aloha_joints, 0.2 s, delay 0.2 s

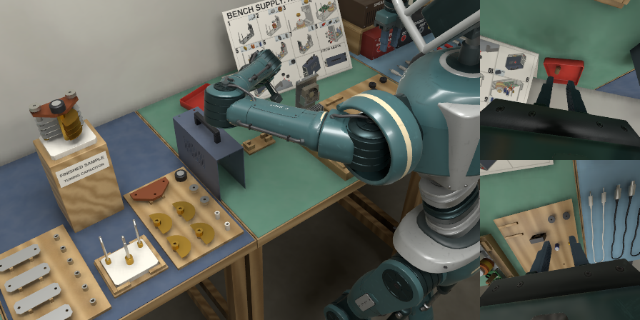R joints 93 58 -90 91 -88 92 -147, 494 -333 157, 0 0 -100, 0 -100 0, 35. L joints 90 32 -104 90 52 -60 -106, 623 138 109, 63 0 -78, 0 100 0, 26. Torso joints 447. Base. Camera -458 839 1001, 63 -40 -67, -57 -82 -4
[1.571, 0.557, -1.812, 1.578, 0.902, -1.040, -1.855, 0.24, 1.617, 1.009, -1.579, 1.585, -1.541, 1.599, -2.561, 0.32, 0.447, 0.000, 0.000, 0.000]

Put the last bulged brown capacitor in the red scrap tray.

[1.680, 0.646, -1.791, 1.794, 1.167, -1.219, -1.885, 0.24, 1.605, 1.008, -1.545, 1.584, -1.548, 1.623, -2.561, 0.32, 0.440, 0.000, 0.000, 0.000]
